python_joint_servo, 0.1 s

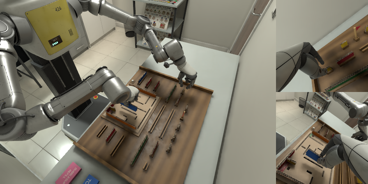R joints 53 43 -50 106 87 -72 -26, 583 -76 98, -8 -5 -100, -1 100 -5, 0, tips 17 42 134, 18 59 135, 7 49 68, -11 47 60. L joints 54 38 -54 83 35 -67 55, 790 197 76, 0 0 -100, -100 0 0, 7, tips 16 -34 135, 17 -67 136, 7 -47 80, -11 -44 71. Torso joints 725. Base. Camera 865 -427 698, -35 55 -76, 86 50 -3
right.servo_j([0.928, 0.746, -0.881, 1.850, 1.522, -1.257, -0.445])
right.gripper.move(0.000)
right.move_thumb(0.017, 0.042, 0.134)
right.move_index(0.018, 0.059, 0.135)
right.move_middle(0.007, 0.049, 0.068)
right.move_ring(-0.011, 0.047, 0.060)
left.servo_j([0.935, 0.665, -0.947, 1.455, 0.611, -1.168, 0.956])
left.gripper.move(0.007)
left.move_thumb(0.016, -0.034, 0.135)
left.move_index(0.017, -0.067, 0.136)
left.move_middle(0.007, -0.047, 0.080)
left.move_ring(-0.011, -0.044, 0.071)
torso.move(0.725)
base.move(0.000, 0.000, 0.000)

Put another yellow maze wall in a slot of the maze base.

right.servo_j([0.926, 0.746, -0.882, 1.851, 1.520, -1.255, -0.446])
right.move_thumb(0.018, 0.055, 0.130)
right.move_index(0.020, 0.047, 0.131)
right.move_middle(0.007, 0.049, 0.067)
left.servo_j([0.933, 0.663, -0.948, 1.452, 0.610, -1.164, 0.955])
left.move_middle(0.007, -0.047, 0.081)
